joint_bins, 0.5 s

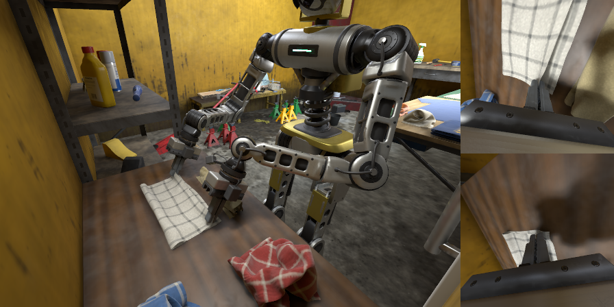R joints 21 21 -33 96 13 -76 -57, 517 -167 845, 51 1 -86, -86 -2 -51, 2. L joints 26 18 -45 95 8 -79 136, 506 107 845, 52 1 -85, -85 -2 -52, 2. Torso joints 483. Base. Camera 686 518 1269, -45 -76 -46, -85 52 -2

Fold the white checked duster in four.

127 128 128 129 128 128 128 39 125 130 128 132 127 127 129 31 128 128 128 128
